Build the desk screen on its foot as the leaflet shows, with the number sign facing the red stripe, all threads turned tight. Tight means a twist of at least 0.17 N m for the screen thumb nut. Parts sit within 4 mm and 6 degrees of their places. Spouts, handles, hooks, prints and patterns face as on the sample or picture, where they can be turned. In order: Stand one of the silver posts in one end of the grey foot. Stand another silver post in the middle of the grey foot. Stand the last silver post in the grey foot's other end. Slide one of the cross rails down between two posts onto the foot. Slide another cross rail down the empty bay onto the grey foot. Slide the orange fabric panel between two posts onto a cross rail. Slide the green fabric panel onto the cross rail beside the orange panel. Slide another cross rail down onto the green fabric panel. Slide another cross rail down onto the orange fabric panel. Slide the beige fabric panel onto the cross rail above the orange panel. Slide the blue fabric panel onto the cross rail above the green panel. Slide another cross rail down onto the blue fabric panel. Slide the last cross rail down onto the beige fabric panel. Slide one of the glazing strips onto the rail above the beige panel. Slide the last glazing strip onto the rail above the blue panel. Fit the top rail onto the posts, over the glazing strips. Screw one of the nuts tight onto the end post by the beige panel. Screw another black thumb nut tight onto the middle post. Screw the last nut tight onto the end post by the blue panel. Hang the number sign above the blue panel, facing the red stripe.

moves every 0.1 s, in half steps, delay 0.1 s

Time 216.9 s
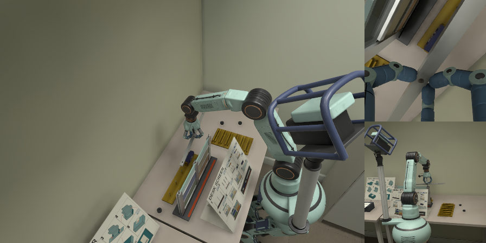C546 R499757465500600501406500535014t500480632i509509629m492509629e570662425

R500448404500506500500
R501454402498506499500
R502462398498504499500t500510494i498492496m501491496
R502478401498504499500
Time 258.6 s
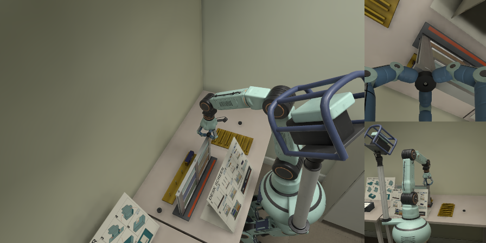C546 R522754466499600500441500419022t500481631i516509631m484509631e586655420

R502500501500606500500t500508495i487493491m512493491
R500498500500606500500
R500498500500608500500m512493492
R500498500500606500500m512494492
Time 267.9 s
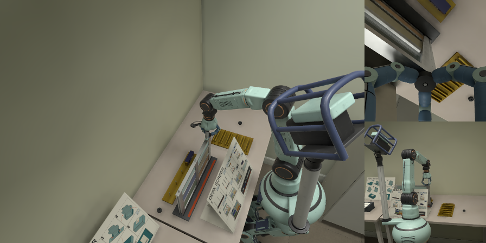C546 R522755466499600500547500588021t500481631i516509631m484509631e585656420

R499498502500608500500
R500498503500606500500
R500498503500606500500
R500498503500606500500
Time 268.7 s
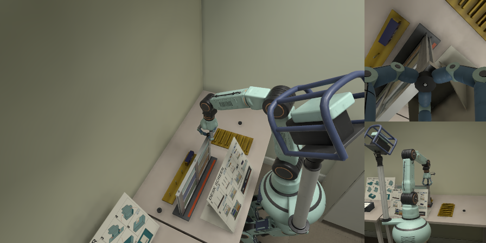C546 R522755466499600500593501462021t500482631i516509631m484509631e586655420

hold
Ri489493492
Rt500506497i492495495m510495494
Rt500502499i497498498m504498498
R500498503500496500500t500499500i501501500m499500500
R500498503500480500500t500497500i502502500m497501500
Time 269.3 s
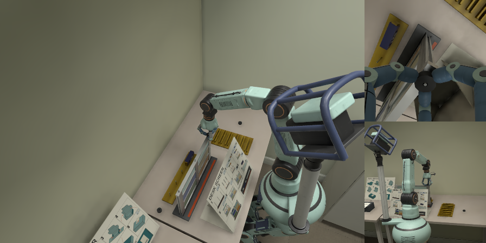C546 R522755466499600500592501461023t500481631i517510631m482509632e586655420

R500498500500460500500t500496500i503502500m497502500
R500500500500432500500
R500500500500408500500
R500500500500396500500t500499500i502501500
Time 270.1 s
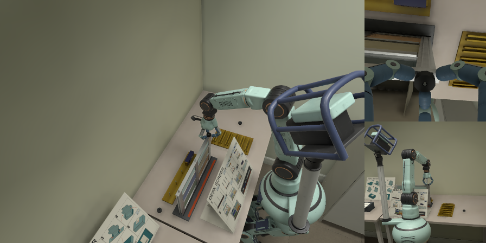C546 R522754467499600500571501571032t500476632i521512632m479511632e585655420

R500500500500392500500
R500500500500394500500
R500500500500394500500
R500500500500392500500
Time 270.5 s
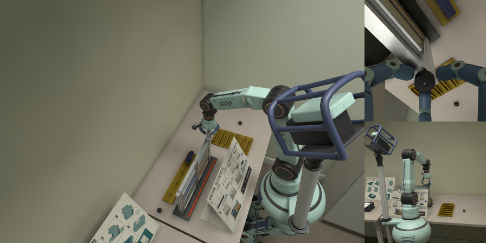C546 R522754467499600500487500599033t500475633i521512632m479512633e585656420

R500500500500394500500
R500500500500394500500
R500500500500394500500
R500500500500394500500
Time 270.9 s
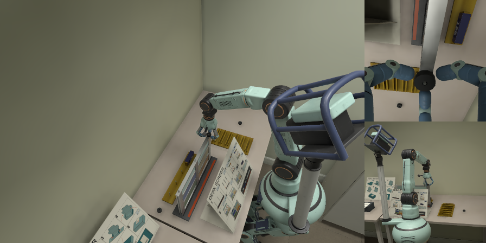C546 R522754467499600500420499560033t500475633i521512632m479512633e585655420

R500500500500392500500
R500500500500392500500
R500500500500394500500
R500500500500392500500
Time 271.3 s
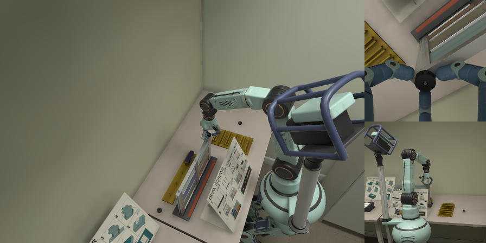C546 R522754467499600500401499485033t500475633i521512632m479512633e585655420

R500500500500392500500
R500500500500392500500
R500500500500394500500
R500500500500394500500
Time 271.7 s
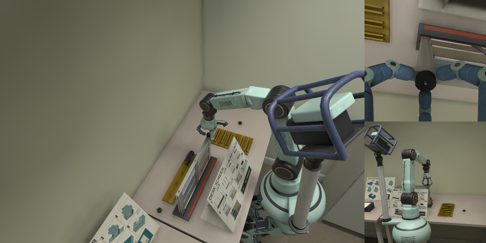C546 R522754467499600500444499417033t500475633i521512632m479512633e585656420

R500500500502396501500
R500500500502392501500
R500500500500392500500
R500500500500394500500
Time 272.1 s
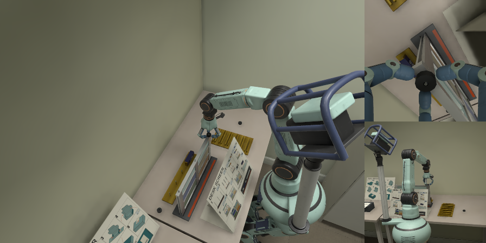C546 R522754467499600500519500402033t500475633i521512632m479512633e585655420

R500500500500400500500
R500500500500438500500
R500500500500478500500
hold
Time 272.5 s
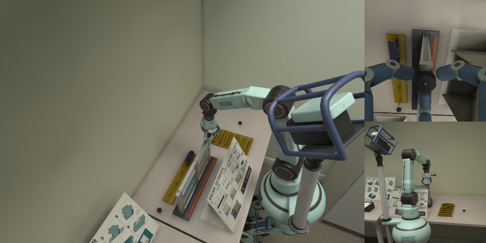C546 R522754467499600500562501422033t500475633i521512632m479512633e585655420

hold
R500500500500502500500t500506500i496498500m505498500
R500500500500506500500
R500500500500520500500i496497500m505497500
R500500500500538500500t500499500i499499500m501499499
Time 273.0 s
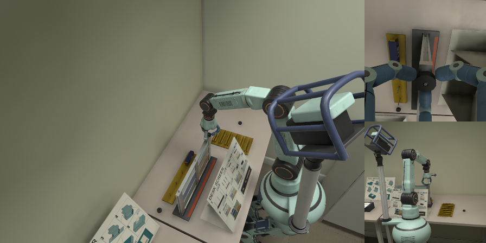C546 R522754467499600500560501420025t500480633i518511632m482511633e585655420

R500500500500568500500t500502498i495497497m506496496
R500500500500594500500t500506495i490495493m510494492
R500500500500604500500t500509494i487493491m514492490
R499500502500606500500t500509495i487493491m513492490
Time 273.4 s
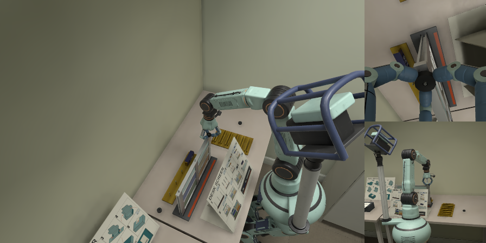C546 R522755466499600500517500402022t500481632i517509632m484510632e586655420

R500498503500608500500
R500498503500606500500
R500498500500606500500m512491491
R500498500500608500500
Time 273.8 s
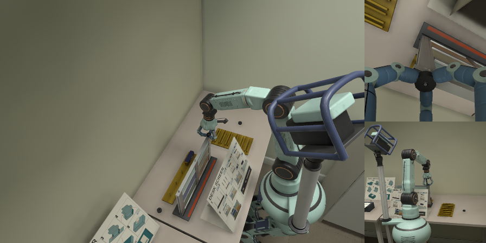C546 R522755466499600501442500419021t500482631i516509631m485510631e585655420

R502498501499606502500
R502498501499606502500
R500498500500608500500
R500498500498608499500
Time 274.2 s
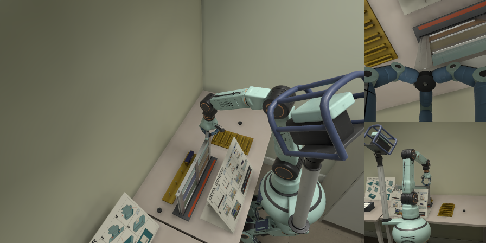C546 R522755466499600501400499496021t500482631i516509631m485510631e586655420

R500498500499606502500
R500498500500606500500
R500498500500606500500
R500498500500608500500
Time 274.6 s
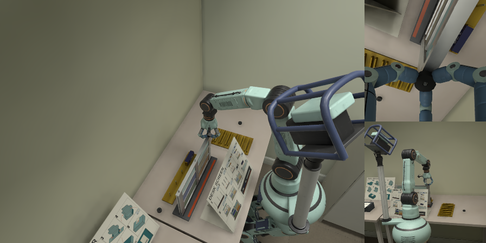C546 R522755466499600500428499569021t500482631i516509631m485510631e585656420

R500498500500608500500
R500498500500608500500
R500498500500606500500
R500498500500606500500
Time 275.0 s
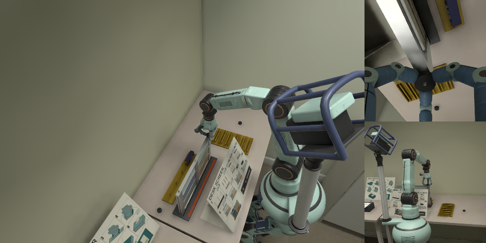C546 R522755466499600500500500600021t500482631i516509631m485510631e585656420

R500498500500608500500t500506496i490495494m509492493
R499496502502606501500t500505497i492496496m507493495
R499496502500608500500
R500498500500608500500t500506496i491497495
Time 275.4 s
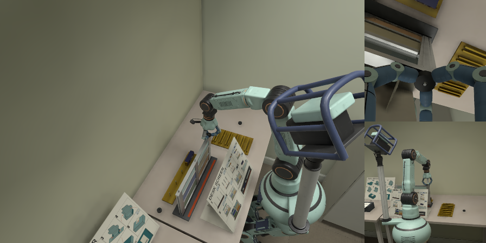C546 R522755466499600500571501570021t500481632i517508632m485510632e585655420

R499498502500608500500t500507495i489497493m509491492
R499498502500602500500t500508494i487496491m510490491
R500500500500478500500t500509494i486496491m510489491
hold
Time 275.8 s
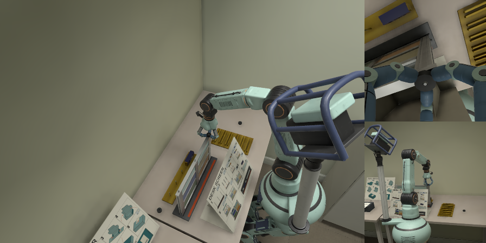C546 R522755466499600500599501511021t500481631i517508631m485511631e586655420

Rt500508495i488494492
hold
hold
R501498498500508500500t500510494i489490491m515492490
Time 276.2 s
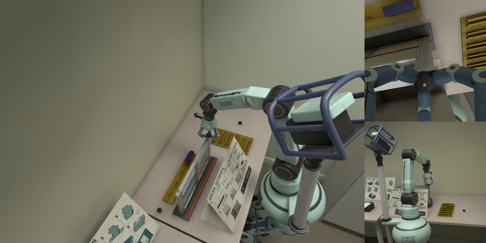C546 R522755467499600500593501536021t500481631i514510631m483508631e585655420

R501498498500516500500t500511493i487489489m517492488
R501498498500524500500
R500498500500530500500t500512493m516491488
R500498500500532500500t500510494i488492491m513491490
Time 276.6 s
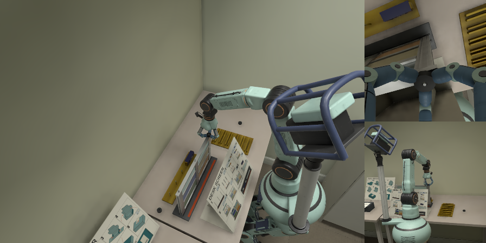C546 R522755466499600500598501520020t500481631i516508631m485510631e586655420

R500498500500532500500t500507496i490495494m509492493
R500498500500532500500t500509494i488494492m510490491
R499498502500532500500t500511493i485494490m511488490
R499500502500532500500t500512492i483494488m513487488
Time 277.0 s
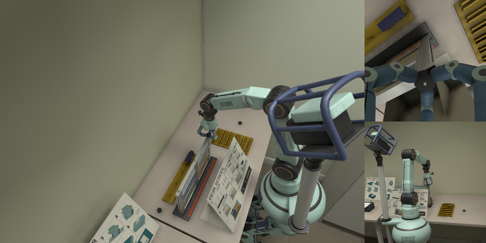C546 R522755466499600500600501499021t500481631i518506631m486511631e586655420

R500498503500532500500i482495488
R500498503500526500500m512486489
R500498503500518500500i480497488m511486489
R502500501500494500500
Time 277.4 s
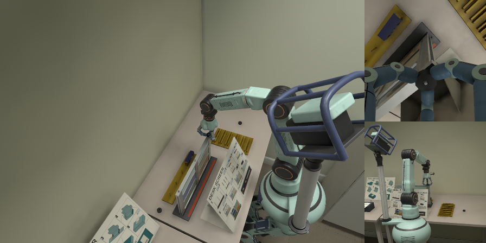C546 R522755466499600500598501478020t500481631i519505631m488511631e586655420

hold
Ri479498488m509486490
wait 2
Rt500507496i486498493m507493494
Rt500501499i497499499m502499499
Rt500498500i501501500m499501500
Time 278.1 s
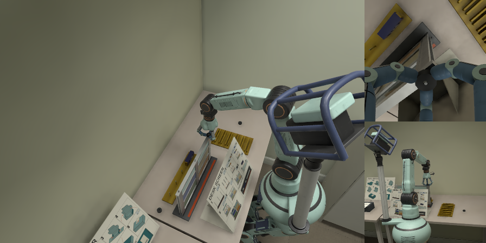C546 R522755466499600500599501484021t500481631i520505631m487510631e586655420

R500500503t500496500i502502500m497501500
R500500503t500493501i504505500m492503500
Rt500493501i505507500m491503500
Rt500496501i502506501m491503501
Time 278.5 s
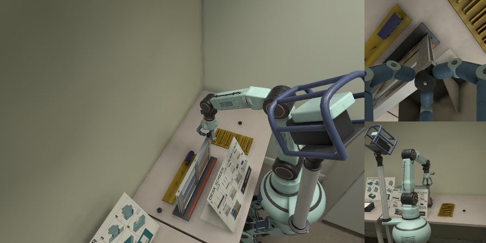C546 R522755466499600500599501484031t500475632i523508631m482512631e586655420

Rm496501502
Rm499500501
hold
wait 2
R500492500
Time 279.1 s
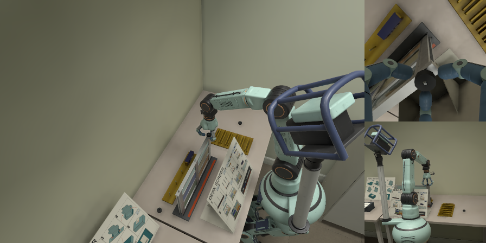C546 R522755466499600500599501483038t500473632i524513632m477514632e586655420

R502476501
R512466514500494500500
R531468539500484500500
R549482559500476500500
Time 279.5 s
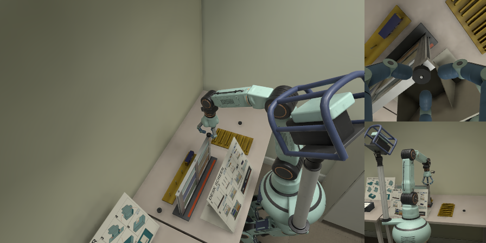C546 R525749470498600500599502489038t500473632i524513632m477514632e588655419

R561504573500470500500
R565524578500468500500
R567534582501468498500
R566536579501468498500
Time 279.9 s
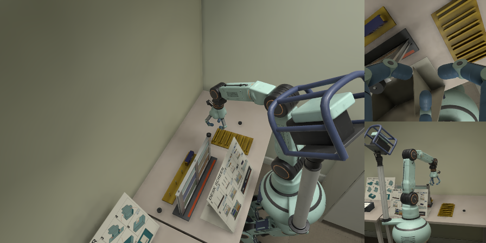C546 R539752486498600500599502512038t500473632i524513632m477514632e588655423

R563540577501468498500
R561546576503470500500
R561550576503470500500
R561552573501470498500
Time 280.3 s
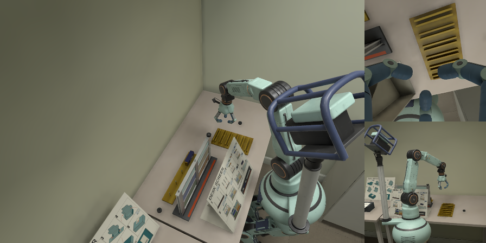C546 R551761501498600500595501532038t500473632i524513632m477514632e586658431

R558556571501472498500
R556560570503472500500
R557562568503472500500
R557562568500472500500
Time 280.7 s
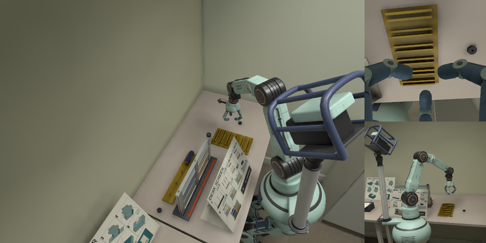C546 R566775519499600500584501554038t500473632i524513632m477514632e585665449

R554564568500474500500
R553566567503474500500
R554566566503474500500
R553564563503474500500
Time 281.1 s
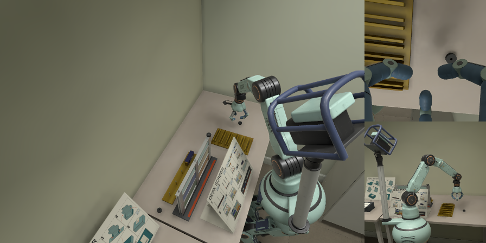C546 R578789533499600500572501570038t500473632i524513632m477514632e587675465

R547566558503476500500
R536566546501480498500
R520556527500486500500
R507538510502492501500
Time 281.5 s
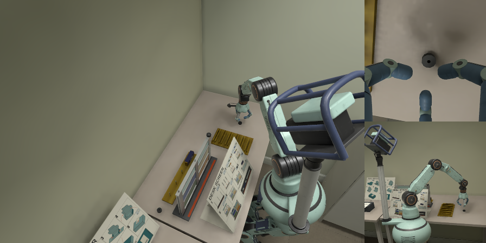C546 R586803543499600500560501580038t500473632i524513632m477514632e589685477

R502518501
hold
hold
hold
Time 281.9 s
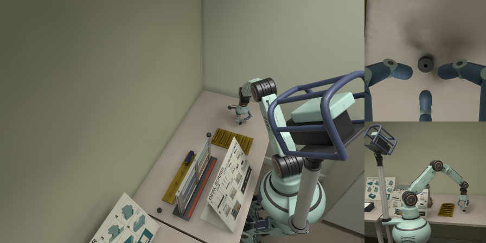C546 R586805544499600501560500580038t500473632i524513632m477514632e589686478

R499516502
R498532503501498498500
R498538503
R497538500
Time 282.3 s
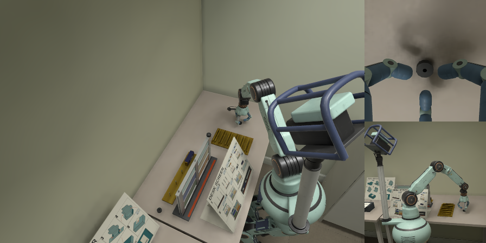C546 R586810544500600501559499581038t500473632i524513632m477514632e589689480

R498534499
R500528500
R500516500
hold
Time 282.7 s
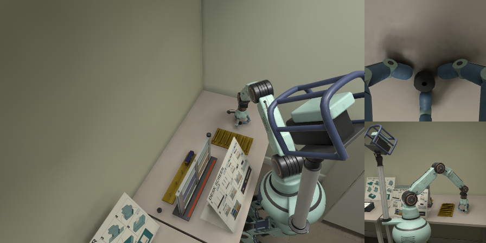C546 R586816544500600501559499581038t500473632i524513632m477514632e588693482

Ri500501501
Rt500500501
Rt500505501i496499501m503497501
hold
Ri496498500m504497500
Rt500503500i496497500m504498500
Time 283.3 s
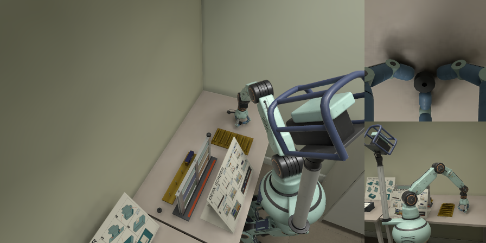C546 R586816544500600501559499581031t500477633i521512633m479512633e588693482

Ri496497500m504498500
Rt500503500i496498500m504498500
Rt500503500i496498500m504498500
Rt500500499i498499499m502499499
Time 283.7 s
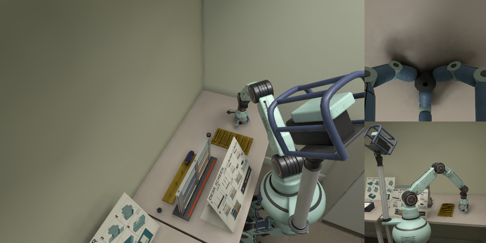C546 R586816544500600501559499581024t500480633i517510633m483510633e588693482

Rt500503498i494496496m506496496
Rt500506496i489494493m510494493
Rt500507496i489494493m511494493
hold
hold
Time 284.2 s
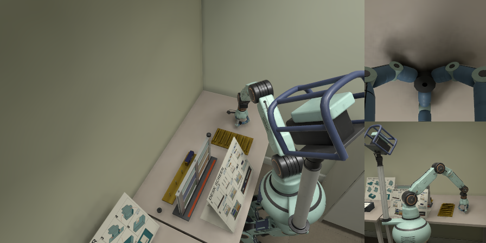C546 R586816544500600501559499581021t500480631i516509631m484508631e588693482

R500482500500496500500
R500460500500490500500m510496494
R496434495500484500500
R492414487498480499500
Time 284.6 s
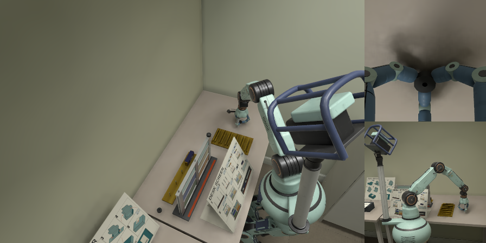C546 R586810544500600501555499584021t500480631i516509631m484508631e589688479

R485404477497474500500
R476402465499472502500
R467410454500472500500
R461416445498470499500
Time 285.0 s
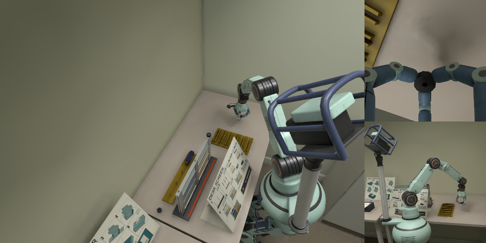C546 R582793539499600501540499592021t500480631i516509631m484508631e588678470

R454428437498470499500
R451436431497470500500
R449444427497472500500
R446446424497472500500
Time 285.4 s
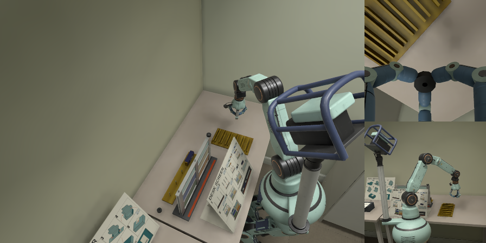C546 R571775524500600501516499599021t500480631i516509631m484508631e586665450

R444448423497472500500
R445448422498472499500
R447450423498474499500
R446450424499474502500
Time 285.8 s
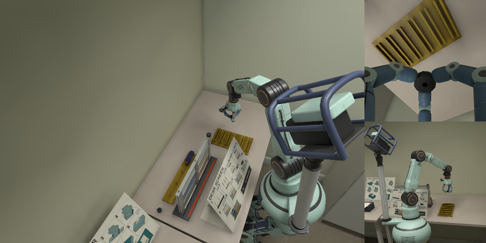C546 R559763507500600501495500600021t500480631i516509631m484508631e586658434

R443452422499472502500
R444454420497472500500
R442456419497470500500
R442462419497470500500
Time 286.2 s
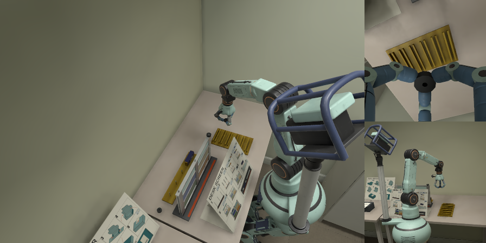C546 R547753489500600500474500596021t500480631i516509631m484508631e590655421

R441466418497470500500
R439470417497470500500
R440474415499470502500
R438478414498470503500
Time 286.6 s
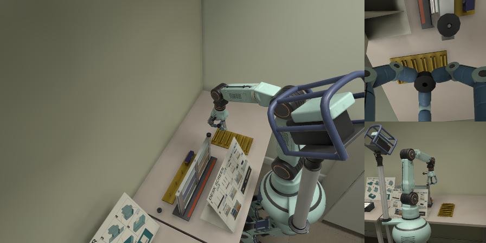C546 R536747473500600500455501589021t500480631i516509631m484508631e592653416

R438486414496470502500
R437490413497468500500
R435496412499468502500
R435498412499468502500
